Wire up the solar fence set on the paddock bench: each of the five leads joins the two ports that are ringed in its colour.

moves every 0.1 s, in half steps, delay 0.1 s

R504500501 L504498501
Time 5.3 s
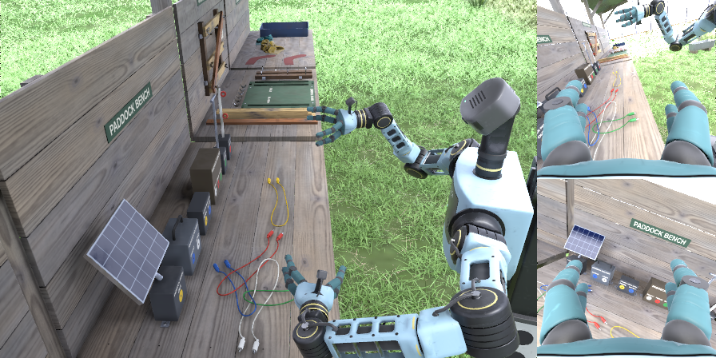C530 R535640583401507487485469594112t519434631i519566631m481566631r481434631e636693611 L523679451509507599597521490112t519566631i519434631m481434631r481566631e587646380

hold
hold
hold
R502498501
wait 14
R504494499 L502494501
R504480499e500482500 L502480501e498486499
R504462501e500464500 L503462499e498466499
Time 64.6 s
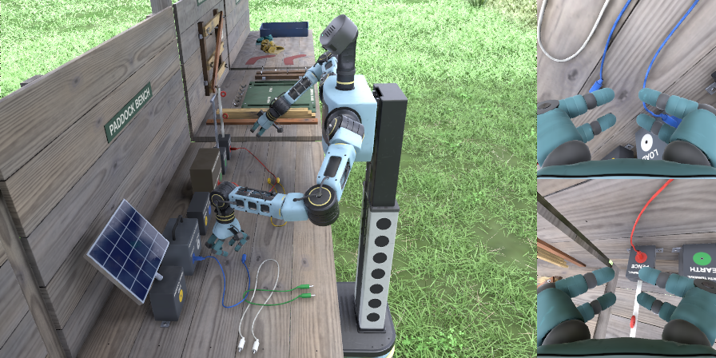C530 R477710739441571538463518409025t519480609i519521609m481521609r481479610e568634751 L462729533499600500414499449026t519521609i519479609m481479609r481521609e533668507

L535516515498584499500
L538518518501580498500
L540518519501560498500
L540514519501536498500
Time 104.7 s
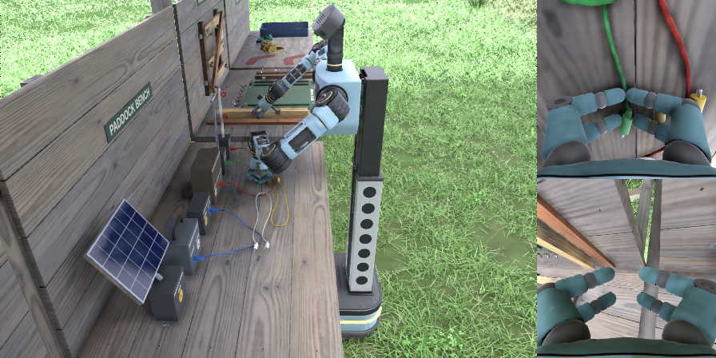C530 R476710798441571538463518409025t519480609i519521609m481521609r481479610e567634809 L484749680500600500599500487000t519506609i519491609m481487608r481515608e503681606

Lt500495500i500505500
Lt500497497i500506496m500506497r500495497
Lt500490491i500516487m500516489r500484489
Lt500485484i500522476m500523479r500477479
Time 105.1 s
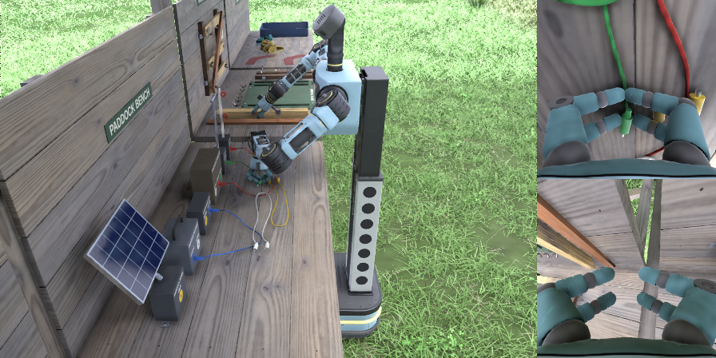C530 R476710798441571538463518409025t519480609i519521609m481521609r481479610e567634809 L484748680500600500599500487000t519505609i519491609m481487608r481514608e503681606

Lt500484484i500523474m500522477r500477477
Lt500485485
Li500522476m500521478r500478478
hold
hold
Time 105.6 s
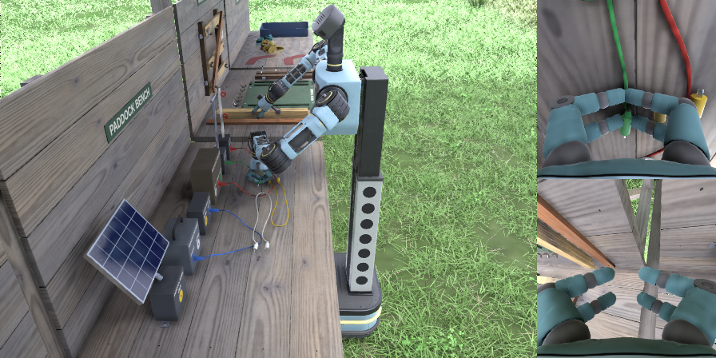C530 R476710798441571538463518409025t519480609i519521609m481521609r481479610e567634809 L484749680500600500599500487000t519504608i519493608m481489607r481512607e503681606

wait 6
L501496496
L501476496
L501452496500504500500e488480492
L503428497500524500500e481466489
L505418498500546500500e476458489
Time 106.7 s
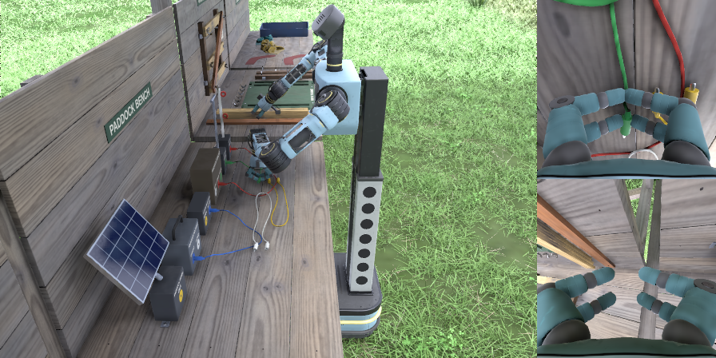C530 R476710798441571538463518409025t519480609i519521609m481521609r481479610e567634809 L484744679500600500599500485000t519504608i519493608m481489607r481512607e502680606

L503422497500568500500
L498436495500582500500
L485458495500590500500
L474476495500592500500
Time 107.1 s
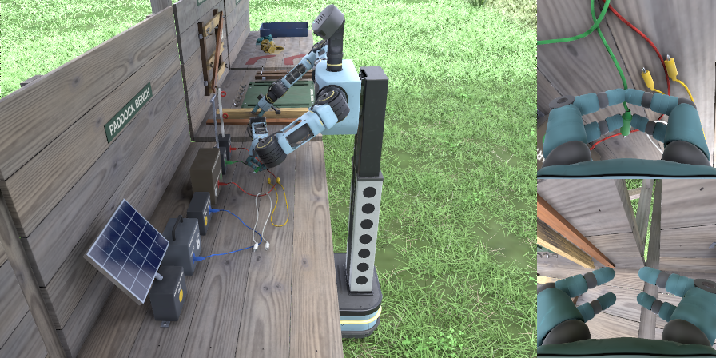C530 R476710798441571538463518409025t519480609i519521609m481521609r481479610e567634809 L484731679499600500585501448000t519503608i519493608m481489607r481512607e498673604

L464494494500592500500
L460504492498590499500
L457512489500590500500
L453514490500590500500
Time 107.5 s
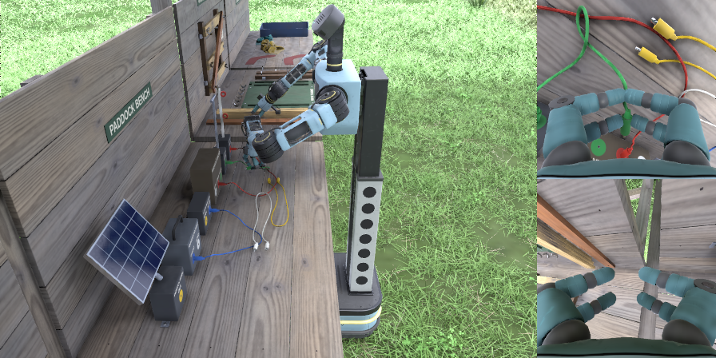C530 R476710798441571538463518409025t519480609i519521609m481521609r481479610e567634809 L477730678500600500545500411000t519503607i519493608m481489607r481512607e496668604

L443520488500584500500e490484511
L435522492499572502500e487482519
L436522494499546502500
L448518498
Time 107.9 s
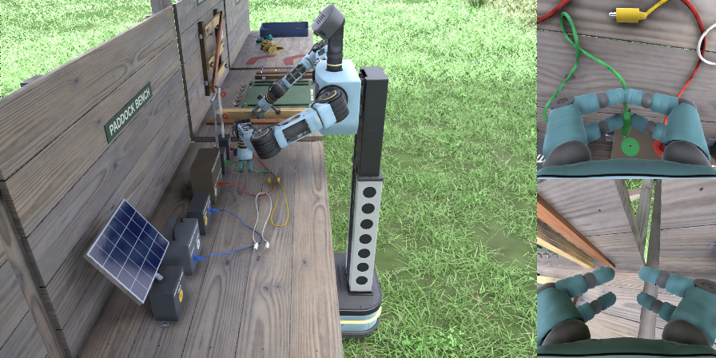C530 R476710798441571538463518409025t519480609i519521609m481521609r481479610e567634809 L467734677501600500499500400000t519503607i519493608m481489607r481512607e494665606

L468512499
L487504500502502501500
L499500497
hold
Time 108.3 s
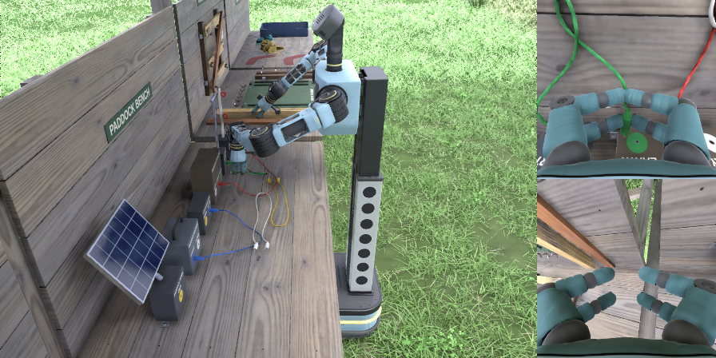C530 R476710798441571538463518409025t519480609i519521609m481521609r481479610e567633809 L462736677501600500493500400000t519503607i519493608m481489607r481512607e493665609

hold
L501500498499500502500
L499500497
L491508488499496502500
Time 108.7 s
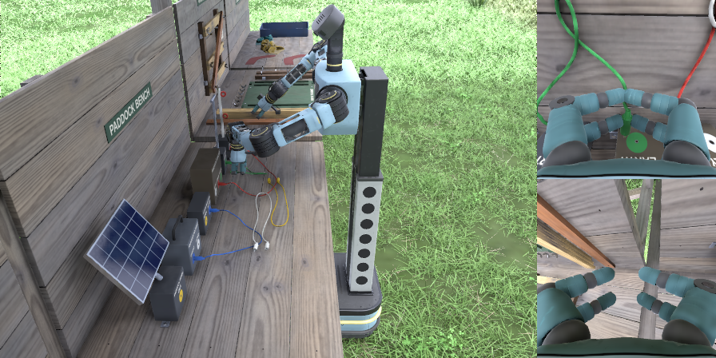C530 R476710798441571538463518409025t519480609i519521609m481521609r481479610e567634809 L461736677500600500493500400000t519503607i519493608m481489607r481512607e493665609

L482514479501490503500
L476518477501486503500
L473514480501486503500
L477508488499490502500
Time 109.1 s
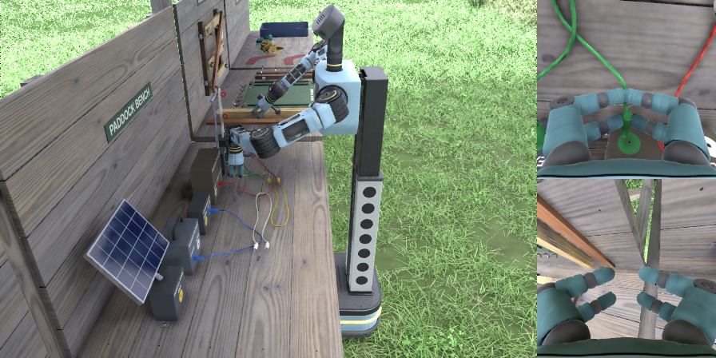C530 R476710798441571538463518409025t519480609i519521609m481521609r481479610e567634809 L458739674499600500499500400000t519503607i519493608m481489607r481512607e494666608

L481504493
L485500499
L487498500
L487498500
